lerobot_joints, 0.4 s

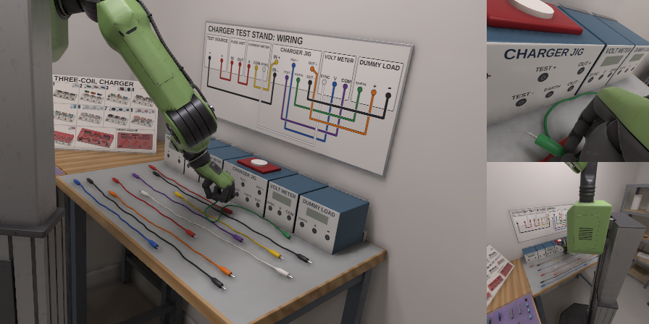R joints -31 40 106 -85 127, 238 -468 27, 14 -3 -99, -27 -96 -1, 0, tips 17 36 105, 19 50 108, 7 45 63, -10 43 56. Torso joints 873. Base. Camera -921 -461 536, 95 -5 -31, -2 -99 11
{"j1.pos": -30.6, "j2.pos": 40.5, "j3.pos": 106.1, "j4.pos": -85.0, "j5.pos": 127.0, "grip.pos": 0, "thumb_x.pos": 17.1, "thumb_y.pos": 35.5, "thumb_z.pos": 105.4, "index_x.pos": 19.3, "index_y.pos": 50.4, "index_z.pos": 108.4, "middle_x.pos": 6.6, "middle_y.pos": 44.6, "middle_z.pos": 62.9, "ring_x.pos": -10.2, "ring_y.pos": 43.0, "ring_z.pos": 55.7, "t1.pos": 872.6, "forward.pos": 0.0, "left.pos": 0.0, "turn_left.pos": 0.0}

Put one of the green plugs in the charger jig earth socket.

{"j1.pos": -27.4, "j2.pos": 39.0, "j3.pos": 104.9, "j4.pos": -92.5, "j5.pos": 131.1, "grip.pos": 0, "thumb_x.pos": 18.1, "thumb_y.pos": 42.5, "thumb_z.pos": 102.3, "index_x.pos": 21.2, "index_y.pos": 42.0, "index_z.pos": 102.5, "middle_x.pos": 6.6, "middle_y.pos": 44.2, "middle_z.pos": 63.1, "ring_x.pos": -10.2, "ring_y.pos": 43.0, "ring_z.pos": 55.6, "t1.pos": 872.6, "forward.pos": 0.0, "left.pos": 0.0, "turn_left.pos": 0.0}
